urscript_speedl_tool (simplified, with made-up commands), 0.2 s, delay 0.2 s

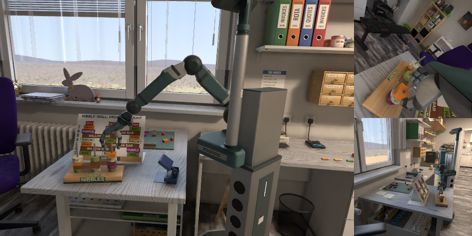R -319 424 1093, 1 100 2, -100 1 -9, 49, tips 15 15 124, 24 79 125, 6 79 125. Base. Camera 1341, 1 23 97, 100 -4 0

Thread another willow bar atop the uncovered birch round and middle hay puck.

speedl(in_tool([-0.071, -0.091, -0.189, -0.02, 0.07, 0.20]), a=5)
rq_move(124)
set_thumb([0.000, 0.000, 0.000])
set_index([0.000, 0.000, 0.000])
set_middle([0.000, 0.000, 0.000])
set_base([0.000, 0.000, 0.00])
